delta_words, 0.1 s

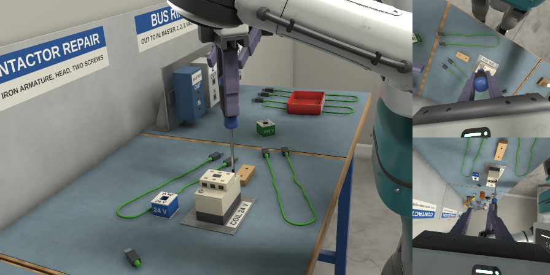R 26 219 904, -40 42 -81, 90 0 -44, 55. L 23 268 756, 0 100 0, 20 0 -98, 29. Base. Camera 478, -3 40 92, 100 7 0

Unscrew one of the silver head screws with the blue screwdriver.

R right 0 tipaway 0 L down 2 ccw 30 close 29
